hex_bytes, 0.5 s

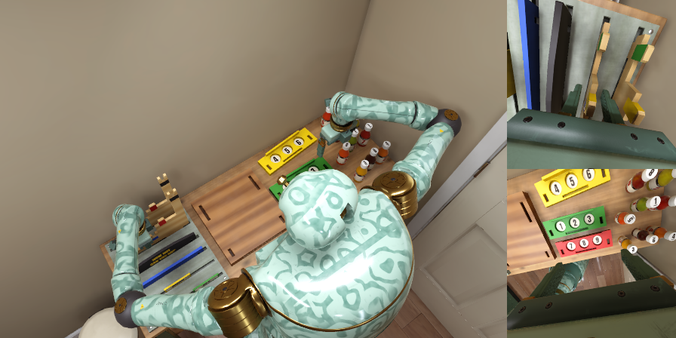R 258 1137 736, -1 100 -1, 83 1 56, 104. L -390 1333 474, 0 100 0, -57 0 82, 36. Base. Camera 2168, -1 87 49, 100 1 0

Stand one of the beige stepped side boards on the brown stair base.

8008008008008008000DF7FD7FB7F2800800800FFF800800800
